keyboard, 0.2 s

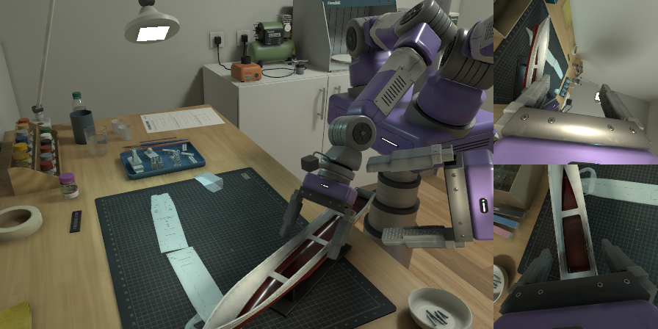R 117 470 630, -38 80 -46, -77 0 64, 94. L 176 270 445, -87 31 38, -28 -95 12, 94. Camera 547, 0 44 90, 100 0 0

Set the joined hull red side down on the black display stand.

R> d3 r13 w4
